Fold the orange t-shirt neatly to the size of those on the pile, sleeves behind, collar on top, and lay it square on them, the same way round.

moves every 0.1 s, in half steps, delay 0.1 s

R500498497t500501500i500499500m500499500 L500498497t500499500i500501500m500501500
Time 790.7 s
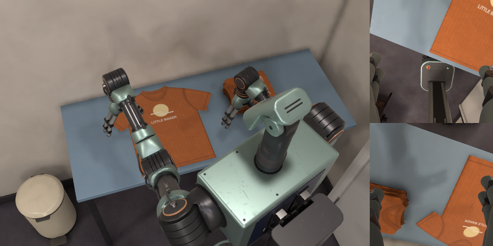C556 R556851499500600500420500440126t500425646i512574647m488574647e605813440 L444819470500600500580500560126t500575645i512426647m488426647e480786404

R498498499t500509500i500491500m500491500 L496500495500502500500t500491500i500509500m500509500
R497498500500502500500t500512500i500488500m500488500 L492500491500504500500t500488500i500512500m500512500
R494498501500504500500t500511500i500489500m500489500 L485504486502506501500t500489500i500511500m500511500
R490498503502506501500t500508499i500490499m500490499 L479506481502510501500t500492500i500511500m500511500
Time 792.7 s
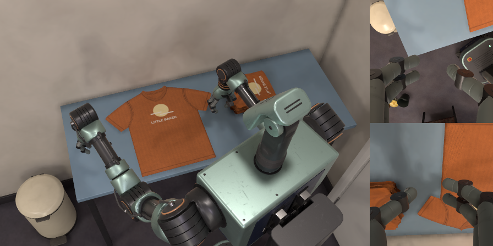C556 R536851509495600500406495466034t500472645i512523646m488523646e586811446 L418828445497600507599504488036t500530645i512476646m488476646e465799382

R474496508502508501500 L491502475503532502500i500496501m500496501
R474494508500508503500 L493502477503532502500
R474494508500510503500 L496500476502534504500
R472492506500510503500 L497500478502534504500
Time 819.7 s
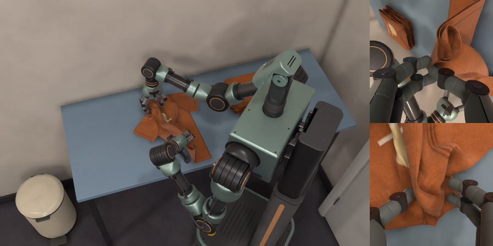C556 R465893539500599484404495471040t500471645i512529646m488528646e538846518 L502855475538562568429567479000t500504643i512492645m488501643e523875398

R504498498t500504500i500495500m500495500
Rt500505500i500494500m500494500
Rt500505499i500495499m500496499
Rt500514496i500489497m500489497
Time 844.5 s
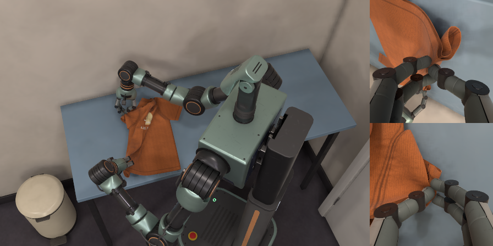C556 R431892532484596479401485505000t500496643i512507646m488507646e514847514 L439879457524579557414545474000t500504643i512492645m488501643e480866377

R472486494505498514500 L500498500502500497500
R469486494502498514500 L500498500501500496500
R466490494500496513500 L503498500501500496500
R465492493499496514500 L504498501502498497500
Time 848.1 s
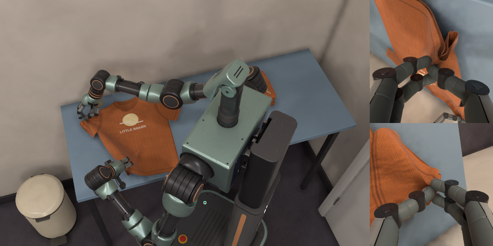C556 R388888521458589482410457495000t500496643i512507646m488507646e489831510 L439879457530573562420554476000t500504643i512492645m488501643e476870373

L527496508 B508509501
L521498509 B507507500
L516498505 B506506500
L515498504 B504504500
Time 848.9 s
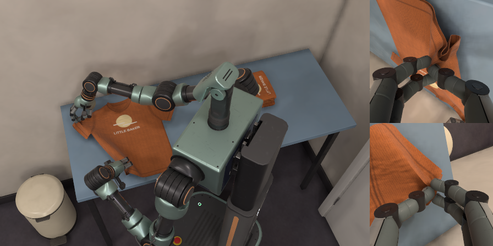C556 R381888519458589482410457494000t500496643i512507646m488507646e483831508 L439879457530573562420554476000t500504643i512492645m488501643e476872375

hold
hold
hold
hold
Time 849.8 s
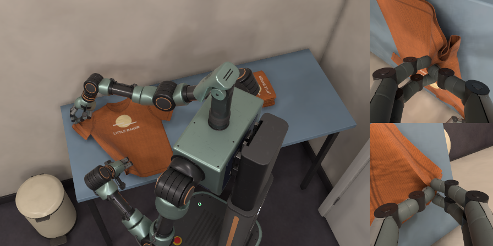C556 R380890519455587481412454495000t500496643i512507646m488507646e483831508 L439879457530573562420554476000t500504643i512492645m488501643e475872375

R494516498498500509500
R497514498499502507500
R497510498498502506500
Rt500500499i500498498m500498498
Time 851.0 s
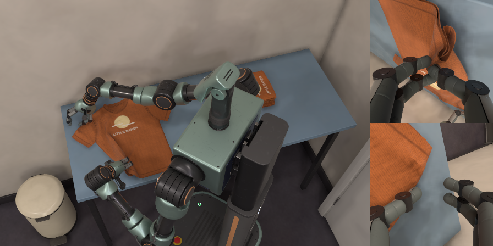C556 R377894518449584480415447497029t500478644i512524646m488524647e483831510 L439879457530573562420554476000t500504643i512492645m488501643e476872375

R507496498t500470500i500516500m500516500
R508492499501498496500t500469500
R512490501502498491500t500473499
R515488504503498490500t500478499
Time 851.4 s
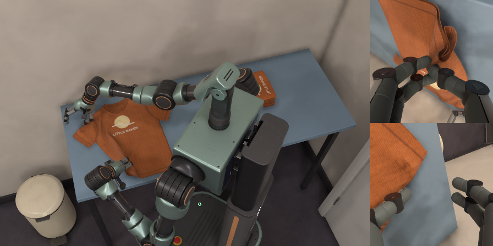C556 R377892518450584480415448495059t500461644i512538647m488538647e482830509 L439879457530573562420554476000t500504643i512492645m488501643e476872375

R516482505504496488500t500485499
R518474506504496488500t500493500
R519466508506496489500t500507502
R530466511507496485500t500515502
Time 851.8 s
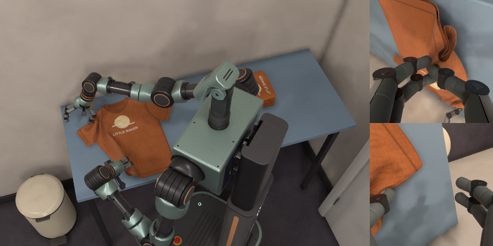C556 R379888519458589481411456492083t500441643i512541646m488540647e481827510 L439879457530573562420554476000t500504643i512492645m488501643e475872375

R539466512507496485500t500515501
R543468516507494485500
R545476517505494484500
R542478520507494485500
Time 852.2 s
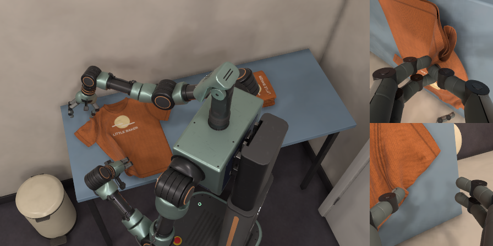C556 R386882522467593485407465487068t500456645i512541646m488541647e482830509 L439879457530573562420554476000t500504643i512492645m488501643e476872375

R542484520505492486500
R542486520506492489500
R542488520505492491500
R538492519505494491500
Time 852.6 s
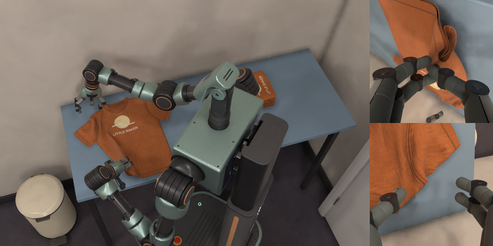C556 R395878527477597488405475480067t500457645i512541646m488541647e483832509 L439879457530573562420554476000t500504643i512492645m488501643e476872375

R534496519503494492500
R529498515503494492500
R526500515502494494500
R522502514501494496500
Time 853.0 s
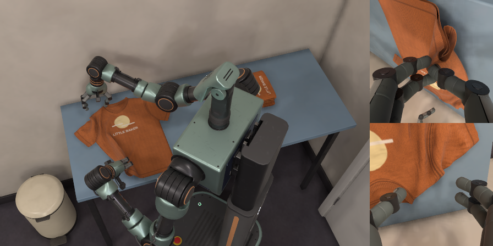C556 R402878531483598490405481475067t500457645i512541646m488541647e485835510 L439879457530573562420554476000t500504643i512492645m488501643e476872375

R519504512501496496500
R512502507
R509500505501498498500
hold
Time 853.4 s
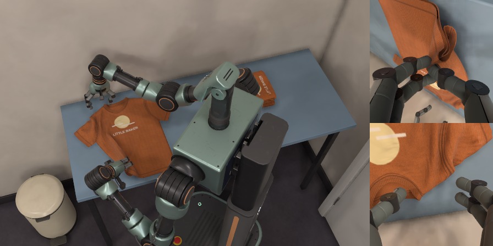C556 R405879534486599490405484472067t500457645i512541646m488541647e486836511 L439879457530573562420554476000t500504643i512492645m488501643e476872375

hold
hold
R501504498502500501500t500505500i500495500m500495500
R500510497503500500500
R499518494505498496500t500505500i500495500m500495500
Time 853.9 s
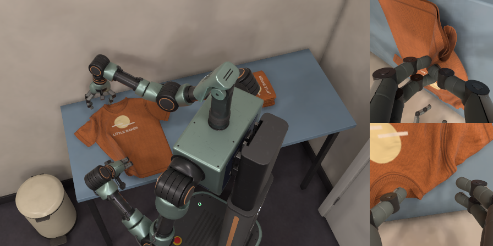C556 R405879534487599491405485472065t500458645i512540647m488540647e486837511 L439879457530573562420554476000t500504643i512492645m488501643e476872375

R498524493506498495500i500498500m500498500
R496530492506498495500t500510499i500492499m500492499
R496534492508498496500t500503500i500497500m500497500
R496532492508498496500t500500501i500501500m500501500
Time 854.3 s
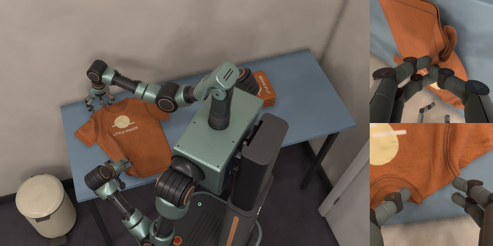C556 R404885533490599495405489470053t500464645i512535646m488535646e485835510 L439879457530573562420554476000t500504643i512492645m488501643e476872375

R497532490506498495500
R498526493506498495500i500502500
R499526494506498495500t500499500m500501500
R498518496507498498500
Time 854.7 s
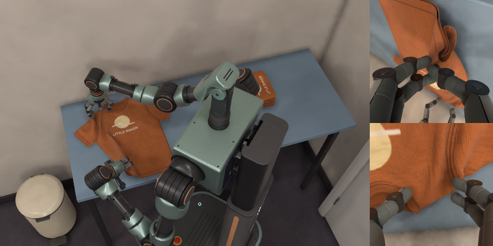C556 R403892531494600500406494468053t500465646i512535646m488535646e484833508 L439879457530573562420554476000t500504643i512492645m488501643e476872375

R501514496504498498500
R501508496
R501506498503500500500
R502504497
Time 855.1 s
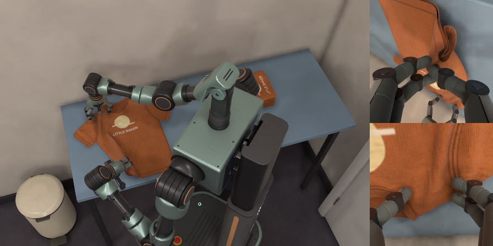C556 R403896531496600503406497467054t500464646i512535646m488535646e482830508 L439879457530573562420554476000t500504643i512492645m488501643e476872375

R502504497
hold
hold
hold
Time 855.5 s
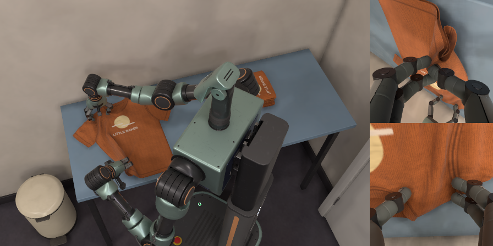C556 R402896530496600505406498467054t500464646i512535646m488535646e482829508 L439879457530573562420554476000t500504643i512492645m488501643e476872375

hold
Rt500507499i500495500m500495500
Rt500514498i500490499m500490499
Rt500518496i500486498m500486498
Rt500515497i500488498m500488498
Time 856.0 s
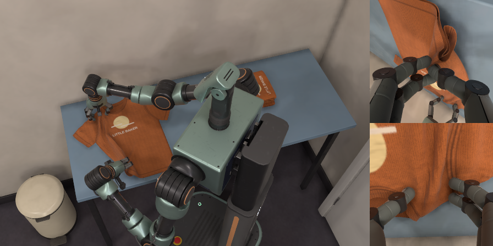C556 R402896530496600504406498467040t500472644i512529646m488529646e482829508 L439879457530573562420554476000t500504643i512492645m488501643e476872375

Rt500507499
Ri500496500m500497500
Rt500497502i500501501m500501501
Rt500493503i500505502m500505502
Rt500491503i500507502m500507502
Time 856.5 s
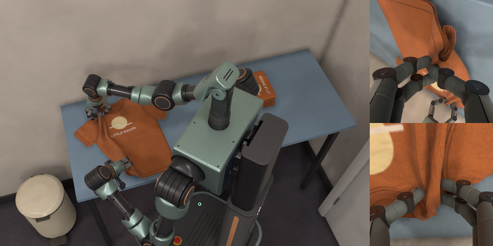C556 R402897530496600504406497467022t500482643i512520645m488520645e482830508 L439879457530573562420554476000t500504643i512492645m488501643e476872375

Rt500493502i500505502m500504501
Rt500494501
Rt500498501
Rt500505499i500497499m500496499
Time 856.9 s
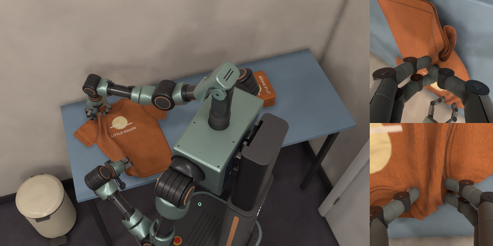C556 R402896530496600504406497467033t500475645i512524646m488525647e482829508 L439879457530573562420554476000t500504643i512492645m488501643e476872375

Rt500512497i500492498m500491498
R504502501499498502500t500519493i500486496m500485496
R504502501t500521491i500483494m500483494
Rt500516493i500486495m500486495
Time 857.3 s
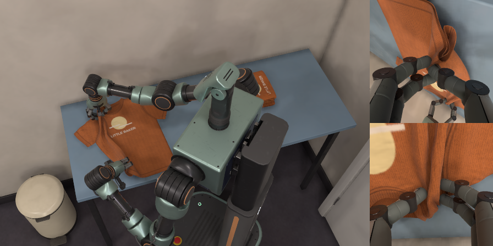C556 R402897530495600504406497466009t500489641i512515644m488515644e482830508 L439879457530573562420554476000t500504643i512492645m488501643e476872375

Rt500509497i500491498m500491498
R504496498500500503500t500508498i500493499m500493499
Rt500509497i500491498m500491498
Rt500512495i500489497m500489496
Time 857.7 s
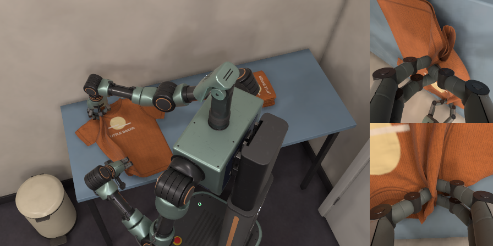C556 R403897530494600504406496466003t500492641i512512644m488512644e483831508 L439879457530573562420554476000t500504643i512492645m488501643e476872375

Rt500513494m500488495
R503498500499500502500t500514493i500487495m500487495
Rt500515493m500486495
hold
Rm500486494
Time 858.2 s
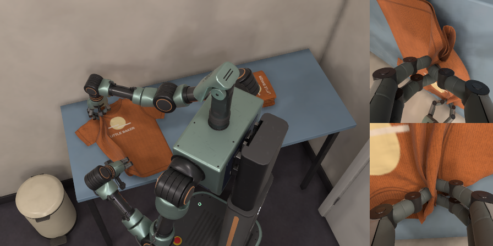C556 R402897530494600503406495466002t500492642i512511644m488511645e483833507 L439879457530573562420554476000t500504643i512492645m488501643e476872375

Rt500516492i500486495m500485494
hold
Ri500486494
Ri500485493
Rt500517491m500484493
Ri500485494
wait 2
R504496501
R504492501501502498500
R504484501502502497500 L503496500
R503476500501502496500i500485493 L504494501
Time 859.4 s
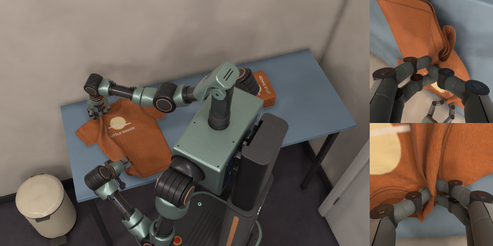C556 R403896530494600504406496467002t500492642i512511645m488511645e483833507 L439879457530573562420554476000t500504643i512492645m488501643e476872375

R504470501501502496500 L506492499
R505466504501502496500 L507490501
R508464503501502496500 L507490501
R511462506500502497500 L506488502
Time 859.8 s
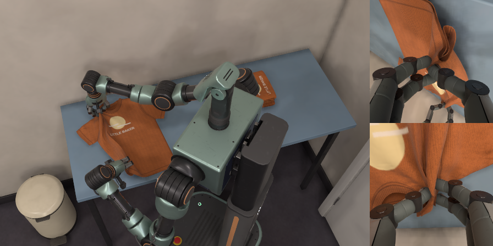C556 R403890531498600505405499468002t500492642i512511645m488511645e482830508 L440878457530573562420554476000t500504643i512492645m488501643e475872375

R512462507496502499500 L506488502
R515464507494502498500 L507486501
R517464508494502498500 L509484502
R518466506496502499500 L509482502
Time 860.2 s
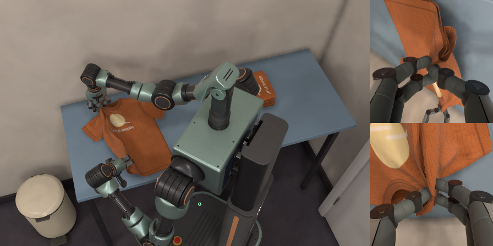C556 R405882532500600502405500469002t500492642i512511645m488511645e482829508 L441875457530573562420554475000t500504643i512492645m488501643e475872376

R519464508496502502500 L512482501
R519464508498502503500 L512482501
R521464509498502506500 L513478503
R524466508498502506500 L513478503
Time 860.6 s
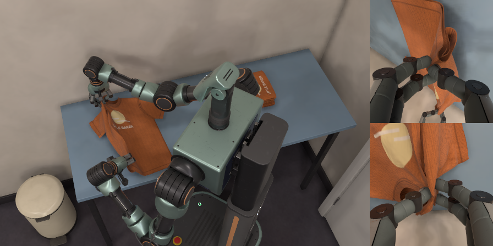C556 R408875534498600499404498471002t500492642i512511645m488511645e483832509 L443872458530573562420554476000t500504643i512492645m488501643e475873377

R525468510500502510500 L513478503
R527468508500500513500 L513478503503500500500
R529470508501500516500 L514478501504498501500
R529472508501502518500 L514480501506496502500
